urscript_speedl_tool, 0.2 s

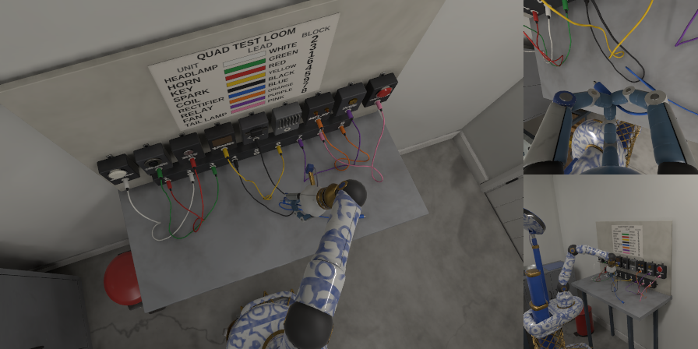R 94 1057 262, -49 86 12, 83 51 -21, 0, tips 0 -6 131, 8 3 134, -8 3 134. Base. Camera 1225, 0 95 32, 100 0 0

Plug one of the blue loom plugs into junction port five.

speedl(in_tool([0.011, -0.022, 0.061, 0.16, 0.47, 0.76]), a=5)
rq_move(225)
set_thumb([0.000, 0.000, 0.000])
set_index([0.000, 0.000, 0.000])
set_middle([0.000, 0.000, 0.000])
set_base([0.000, 0.000, 0.00])
